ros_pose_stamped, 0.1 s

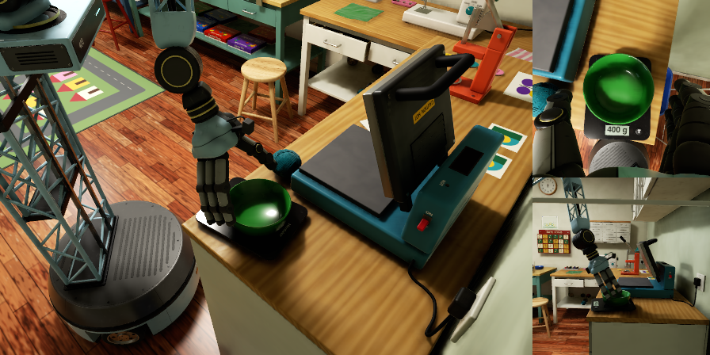R 531 -412 103, 37 -33 -87, -65 -76 1, 152, tips 0 -96 174, 30 95 175, 0 95 176, -30 95 176. Camera 504 -961 668, 9 71 -70, 99 -14 -1
pose: {position: {x: 0.5311, y: -0.4125, z: 0.1035}, orientation: {x: 0.906, y: -0.336, z: 0.241, w: 0.092}}
gripper: {position: 0.1523}
thumb: {thumb_x: 0.0000, thumb_y: -0.0964, thumb_z: 0.1737}
index: {index_x: 0.0303, index_y: 0.0951, index_z: 0.1754}
middle: {middle_x: 0.0000, middle_y: 0.0951, middle_z: 0.1757}
ring: {ring_x: -0.0303, ring_y: 0.0953, ring_z: 0.1760}

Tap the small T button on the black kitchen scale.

pose: {position: {x: 0.4889, y: -0.4237, z: 0.1263}, orientation: {x: 0.913, y: -0.325, z: 0.219, w: 0.117}}
thumb: {thumb_x: 0.0000, thumb_y: -0.0997, thumb_z: 0.1715}
index: {index_x: 0.0303, index_y: 0.0975, index_z: 0.1734}
middle: {middle_x: 0.0000, middle_y: 0.0979, middle_z: 0.1736}
ring: {ring_x: -0.0303, ring_y: 0.0978, ring_z: 0.1740}
